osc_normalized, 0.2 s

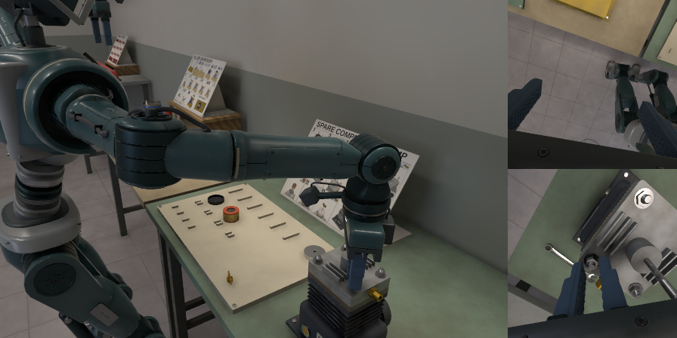R 321 -683 206, -1 0 -100, 72 69 -1, 17. L 283 396 512, 0 0 -100, 0 -100 0, 110. Base. Camera -95 -960 605, 55 73 -40, 80 -60 0

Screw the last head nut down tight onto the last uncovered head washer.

[0.000, 0.000, 0.000, 0.015, -0.001, 0.651, 0.69, 0.000, 0.000, 0.000, 0.000, 0.000, 0.000, -1.00, 0.000, 0.000, 0.000]
